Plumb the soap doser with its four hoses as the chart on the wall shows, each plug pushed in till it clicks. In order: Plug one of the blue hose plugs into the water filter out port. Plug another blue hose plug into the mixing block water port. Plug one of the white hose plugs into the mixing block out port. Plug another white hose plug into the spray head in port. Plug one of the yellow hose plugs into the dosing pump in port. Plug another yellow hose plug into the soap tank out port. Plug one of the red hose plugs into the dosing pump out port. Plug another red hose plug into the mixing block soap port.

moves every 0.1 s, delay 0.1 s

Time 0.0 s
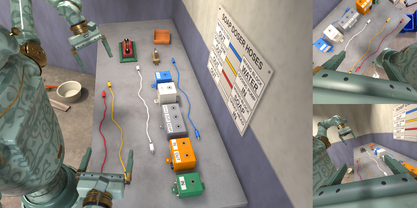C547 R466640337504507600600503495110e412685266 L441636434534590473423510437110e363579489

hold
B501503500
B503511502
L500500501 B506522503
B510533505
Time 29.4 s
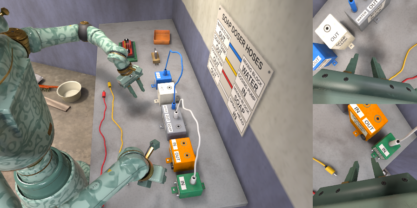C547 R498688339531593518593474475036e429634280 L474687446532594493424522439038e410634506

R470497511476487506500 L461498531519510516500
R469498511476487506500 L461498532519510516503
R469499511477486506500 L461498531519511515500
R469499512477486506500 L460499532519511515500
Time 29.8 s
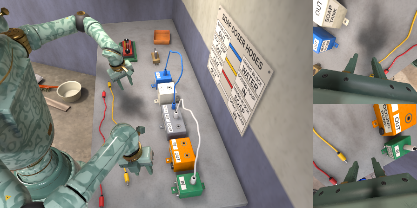C547 R485687343522597490597478502039e437627288 L458686459512598516412518457041e409624508

R470502511476487506500 L460500532519510515500
R472507510476487506500 L461503531519510515500
R476514509477487506500 L464511528519510515500
R482519506479488506500e516492541 L470519524518510514500
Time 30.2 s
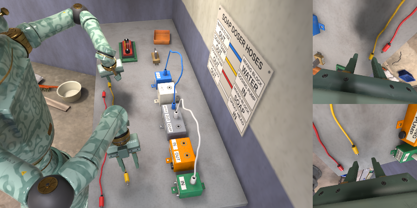C547 R473689348519590462596491526039e445621303 L442687472497591541404508474041e408617509

R490519503487492504500e510498529 L482522515512506509500
R496514501495497502500 L493520506505502504500
R498509500 L497513501
hold
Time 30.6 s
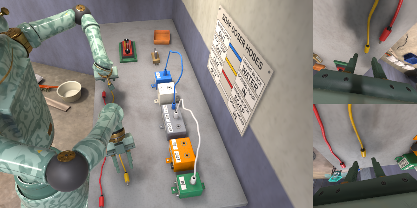C547 R470696349519584449593501536039e448622311 L435696478491584554402500482041e411620506

hold
L500500500
hold
hold
R500507498499500499497 L499506502500501500496
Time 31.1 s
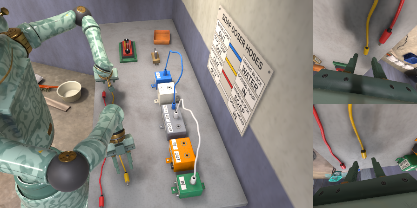C547 R470697349519584449593500536039e448622311 L435697478491584554402500482041e411620506

R501514495499500499496 L498514505501501500494
R502521493499500499500 L497520508501501500500
R503522493499500499500 L498522508
R501517494 L498517506500501500500
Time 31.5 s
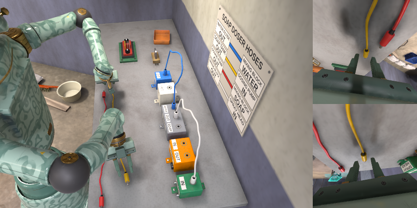C547 R470703347520583448593500536035e448627311 L434703480491583555401500484035e410625507

R500509497 L499510504
R500504498 L499504502
R500502499
L499500500
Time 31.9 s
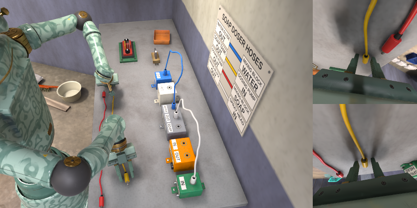C547 R471707346520583448593500536035e447628311 L434707481491583555401500484035e410626507

R500501500500500500465 L500500500500500500465
L500500500
hold
hold
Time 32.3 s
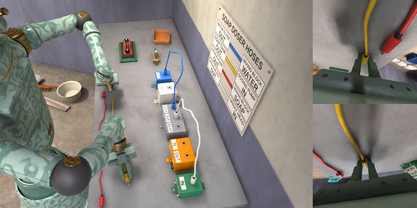C547 R471707346521583448593500536016e447628311 L434707481491583555401500484016e410626507

hold
hold
R500494499502500499500 L500491500499500499500
R500486500505500498500 L501481499496500496500e489492511
R502473502513500496500 L505467497490499491500e477487521
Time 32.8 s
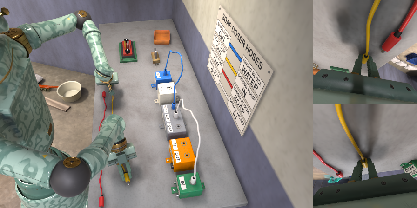C547 R471705346522584450593497536016e447627309 L435704481493585553401502484016e408624509

R504464504521501494500 L511457494485499486500e468485526
R510461507526503493500 L520457489482498484500
R516465511526504493500 L529464485481497484500
R522471515526505493500 L537473483481496484500
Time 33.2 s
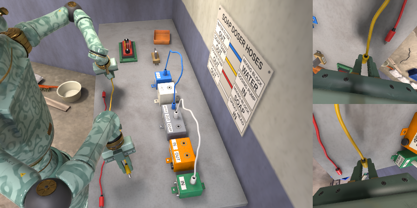C547 R475690349529594480593477528016e439623292 L442687477512594531404519479016e396620518

R526476518526506493500 L541479483481495484500
R528481519526508493500 L542484482480494484500
R529484520526509494500 L542485481480493484500
R529487520526510495500 L542486481480492484500
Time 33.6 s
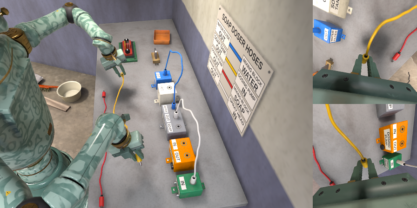C547 R485682356536593508592463510016e435627286 L458680470529595509411530466016e394622519

R530488519525511495500 L542486482480492485500
R530489519525512496500 L541487482480491486500
R530490518525513497500 L541487483480490487500
R530492517524514499500 L541488483479489488500
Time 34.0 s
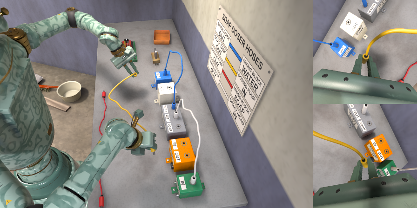C547 R497676364545583534589460480016e433633284 L475674463548587488424535446016e395628519

R532494517524514500500e503516508 L542489484479488489500
R533496516523515500500 L543492486479488490500
R533498514523516501500 L544495488479488490500
R534501512522516503500 L544498491479487491500
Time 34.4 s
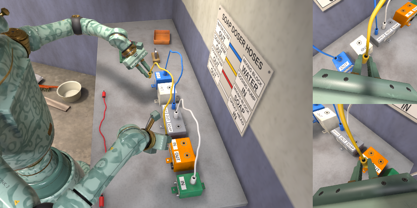C547 R513674371555566551581475446016e434643289 L496670456565570472441524422016e401638513

R534504511521516504500 L544501494480487493500
R532505510519515505500 L543505497482488494500
R529506508515513504500 L538507499485490496500
R519505506509508502500 L525506500491494497500e510508486
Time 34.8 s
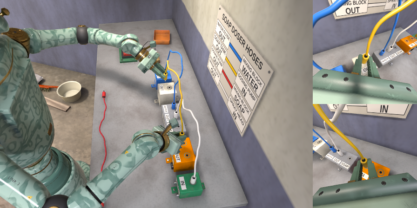C547 R527675375562556556568497427016e437650298 L514671455576556467457506410016e407646505

R509503504 L512504499
R502502502 L504502498
R500500502 L501501498500500500500
hold
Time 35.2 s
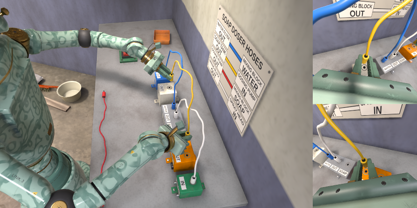C547 R529676376563554555566500425016e438651300 L517672455577554467459504409016e409647503

R500500500
hold
hold
hold
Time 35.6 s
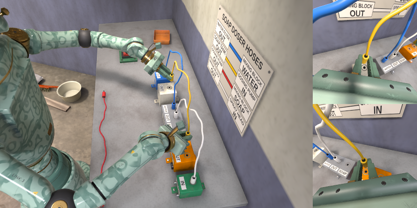C547 R530676376563554555566500425016e438651300 L517672455577554467459504409016e409647502

hold
hold
hold
hold
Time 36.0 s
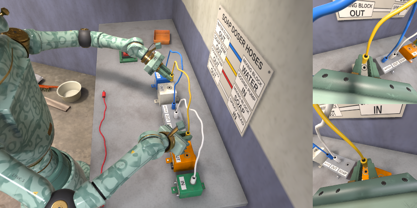C547 R530676376563554555566500425016e438651300 L517672455577554467459504409016e409647502

hold
R496503500501500500500 L497504499497500501500
R493507501 L494509497496500501500
R493510501 L494512497497500500500
R494510501 L496511497
R496509500 L497510498
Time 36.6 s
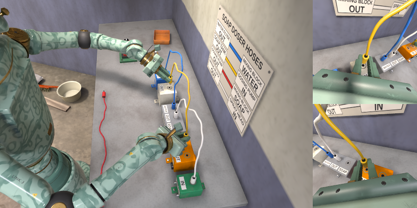C547 R527679376563554556566500425016e436653299 L516676454577553465459500409016e407650503

R499508500 L499508499
R499509500500500501500 L499509500500500501500
R499510500 L499510500
R499511500 L500511500
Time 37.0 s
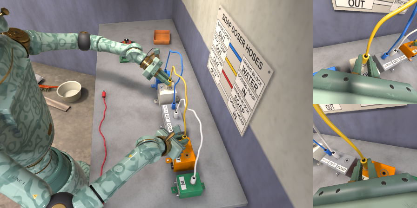C547 R527683376563554556566501425016e436655300 L515680453577554465459499409016e407651502

R499514500499500502500 L500515500501500502500
R499519500498500504500 L500519500
R499523500497500505500 L501521500502500504500
R499524501496500505500 L501525500502500506500
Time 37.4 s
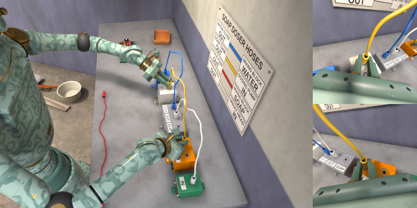C547 R527685376564553556566500425016e436656301 L515681453577553465458500409016e407653501

R499529501496499506500 L501529500502500507500
R500530500496499507500 L501530500502500508500
R500528500 L501529500
R499518500498500506500 L501521500501499505500
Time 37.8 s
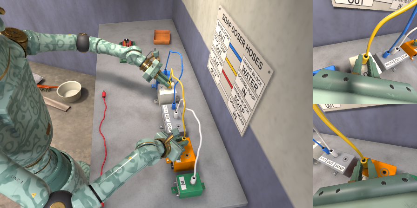C547 R527686376564553556566499425016e436656302 L515682453577553465458501409016e408653501

R499509500500500503500 L501513500500499503500
R499507500 L501511500
L501511500500500504500
hold
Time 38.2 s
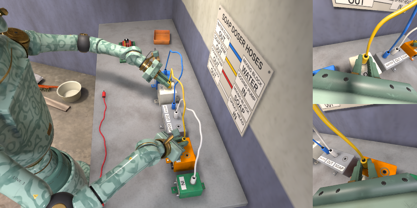C547 R527686376564553556566500425016e435657300 L515682453578552465459500409016e407653502

hold
L501510500501500502500
hold
L501514500501500503500
L501519500501500504500
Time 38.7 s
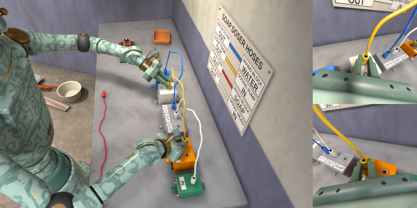C547 R527686376563553556566500425016e435657301 L515682453578552464458500409016e407653502

L501524500
L500528500
hold
hold
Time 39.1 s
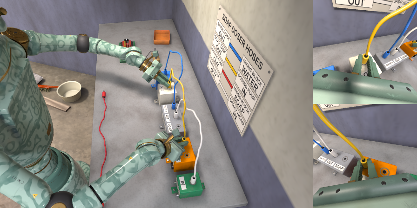C547 R527686376564553556566500425016e436657301 L515683453579550464458500409016e406654501

L501525500503500508500
L501525500504500511500
hold
L501523500
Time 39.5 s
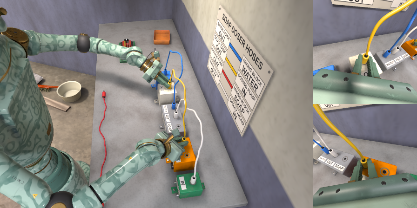C547 R527686376564553556566500425016e436657301 L515683453576554465458500409016e408653501

L500515500500499503500
L500508501499499500500
L500506500499500500500
L500506500
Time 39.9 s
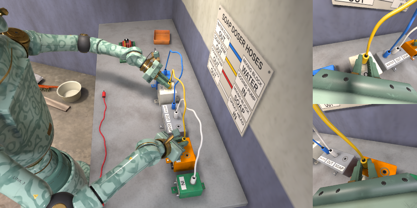C547 R527686376563553556566500425016e435657300 L515683453578552465458500409016e407654501

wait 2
R499503500500500501500 L500503500500500501500
R499500500500500501516 L500500500500500501516
L500499500
R499499500 L500498500500500500500
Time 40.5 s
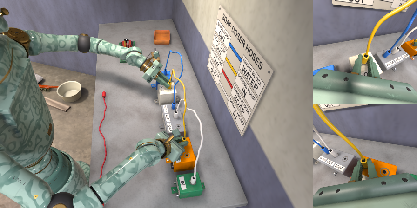C547 R527686376563554556566500425032e435656300 L516683453577553465458500409032e407653502

hold
R498499498 L498500500
R492499493 L491499503
R483497487499499500500 L481497507501501501500
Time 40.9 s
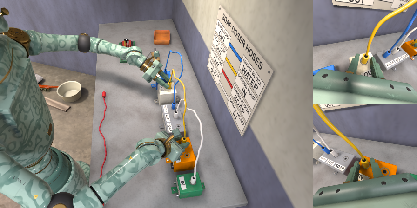C547 R527686376563554556566501425032e434656298 L515683454577553465458500409032e406653503

R472496479492496502500 L469496510507504504500
R465496474485492505500 L460497510513508508500
R462497474480490508500 L456499507518511512500
R460499474478488509500 L455502504520513515503
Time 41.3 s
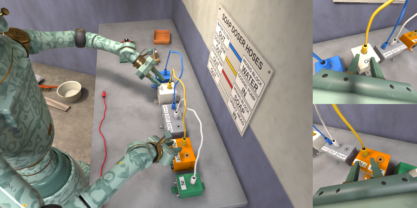C547 R515684366556564552572493431032e430649287 L501681458570563466452508413032e399647512

R460501475477488509500 L456503502521514515500
R459501475476488510503 L456503501522514515500
R459501476475487510500 L455503500522514515500
R459501476476487510503 L455503500522513515500
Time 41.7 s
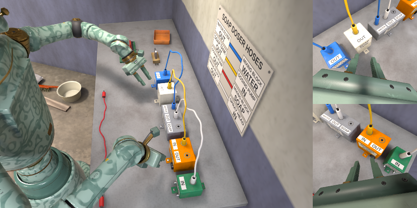C547 R498684356540585534583482448035e429638281 L483682458550584478433521428035e399636515

R460501475476488510500 L455504499522513515500
R459501475476488510500 L455503499522513516504
R460501476476487509500 L456503499522513516500
R460500476475487509500 L456503500522513516503
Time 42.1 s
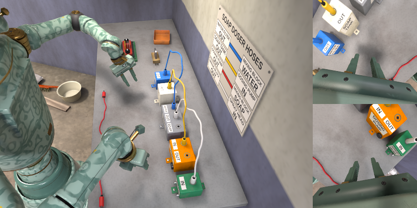C547 R481685345524597509593479470036e429630279 L464683458528596499417524449039e403627513

R459500475475488510500 L455503500522514515500
R459501475475488510503 L455503500522514515500
R459503476476488509500 L456505500522513515500
R460505476476488509500 L457509499522513516500
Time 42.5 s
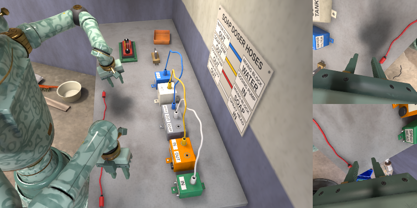C547 R464686335513597477599485494039e431623280 L446685458511596525405517474040e410618507

R464513478476488509500 L461516499522513515500
R469520481477489509500 L467523500521512514500
R481523488484492506500 L481523500514508509500
R492521495492496503500 L492520500506504505500
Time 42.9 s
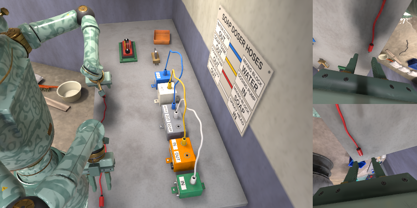C547 R450692326509586450599498513039e436622287 L431692458499585552400503494040e420618494

R497513499 L497512500
L498505500
hold
L500500500
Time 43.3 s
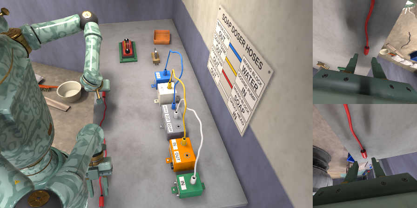C547 R449697326508584446599500515039e437624288 L430697458498584554400500496040e421620493

R500500500
hold
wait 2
R500507498499500500496 L499506502501500500497
R500514496498500500494 L499514505502499500495
